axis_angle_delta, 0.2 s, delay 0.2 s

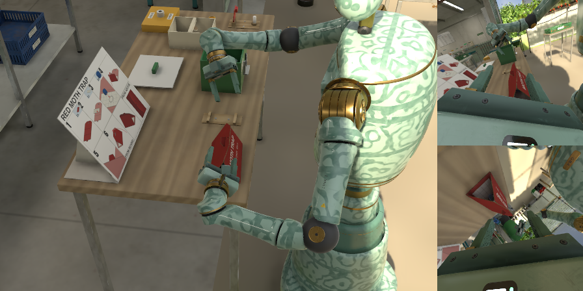R 480 -27 183, -51 64 -58, -83 -21 52, 70. L 382 266 176, 26 -97 0, -83 -23 -52, 70. Base. Camera -34 1277 1201, 29 -69 -67, -93 -37 -2

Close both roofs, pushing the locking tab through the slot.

done
